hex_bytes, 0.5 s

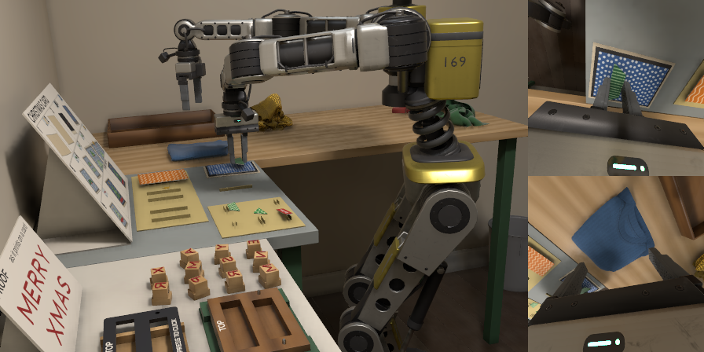R -226 271 1638, 1 100 0, 19 0 98, 110. L -87 392 1427, 0 100 1, -98 0 -20, 21. Base. Camera 419, -1 30 95, 100 5 0

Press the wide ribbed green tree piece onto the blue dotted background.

80080080080080080000D8008008748008007F1ABB800800800
